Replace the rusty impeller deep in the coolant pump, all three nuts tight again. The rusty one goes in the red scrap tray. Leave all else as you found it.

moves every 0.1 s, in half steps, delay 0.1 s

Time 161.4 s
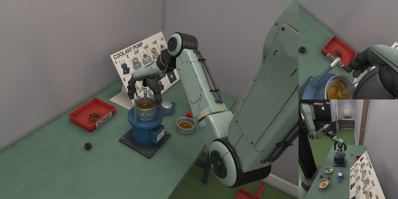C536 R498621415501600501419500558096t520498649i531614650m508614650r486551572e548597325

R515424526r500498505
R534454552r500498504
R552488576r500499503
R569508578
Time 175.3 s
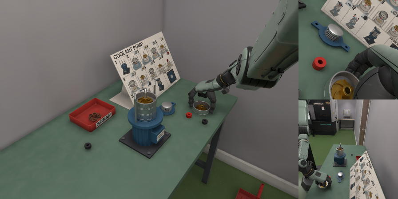C536 R567668464500600500419500558081t520504649i530605650m508604650r486549580e573570378

R500494500t500512500i500491500m500491499r500500497
R500488500t501522499i499486500m500487498r500500496
R499480498t501525499i499487500m500487498
R500466500t501527498i499487499m500487498r500500497
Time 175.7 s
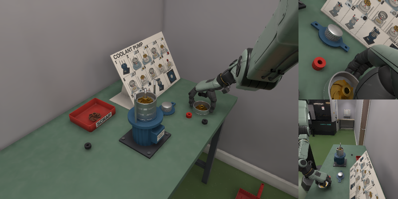C536 R567667464500600500419500558078t520506649i531603650m508603650r486549577e573571376

R500448500i499486499m500486498r500500497
R498432497r500500497
R492418496r500501497
R489412493m500487498r500501497
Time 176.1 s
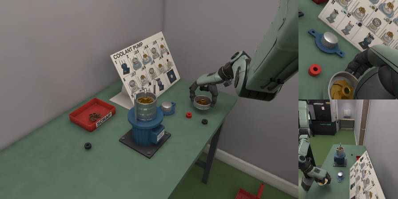C536 R567654464500600501419500559077t520507649i531602650m508602650r486549573e570578369

R484406490
R478402485r500501497
R470400478
R462406471
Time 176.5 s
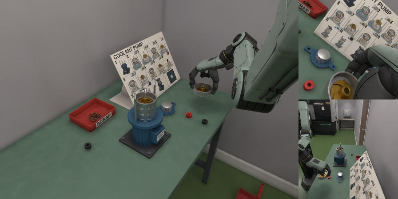C536 R562633461501600501419500559077t520507649i531602650m508602650r486550570e567582363

R451412467r500501498
R443420461
R437428456
R432436452
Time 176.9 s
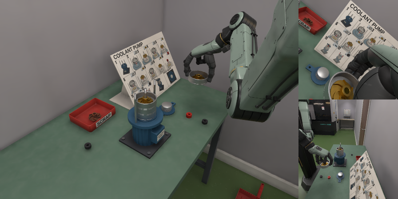C536 R553617454501600501419500559077t520507649i531602650m508602650r486551568e563585360

R426444449
R423452444
R420462441
R419468442
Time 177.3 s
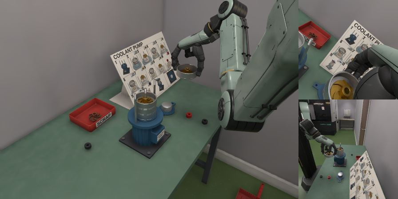C536 R537605443501600501419500559077t520507649i531602650m508602650r486551567e557589354

R416474442
R414480440
R417486440
R419490442
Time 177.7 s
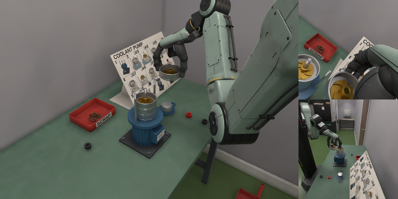C536 R519599430501600501419500559077t520507649i531602650m508602650r486551567e550592346

R427494446
R438498454
R456508466
R471516480
